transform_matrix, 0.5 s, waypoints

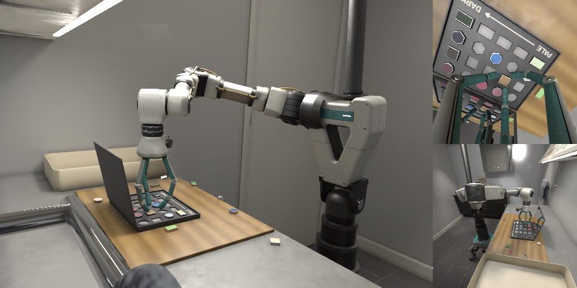R 616 -207 883, 0 1 -100, 0 100 1, 34, tips 0 -23 199, 20 12 199, -20 12 200. Base. Camera 968 600 1228, -57 -80 -18, -82 57 4
matrix: -1.000 0.002 -0.004 0.616 0.002 1.000 0.006 -0.207 0.004 0.006 -1.000 0.883; gripper: 0.034; thumb: 0.000 -0.023 0.199; index: 0.020 0.012 0.199; middle: -0.020 0.012 0.200
base: 0.000 0.000 0.000

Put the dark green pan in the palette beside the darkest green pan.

matrix: -1.000 0.024 -0.001 0.622 0.024 1.000 0.005 -0.207 0.001 0.005 -1.000 0.885; middle: -0.019 0.011 0.199
base: 0.000 0.001 0.000
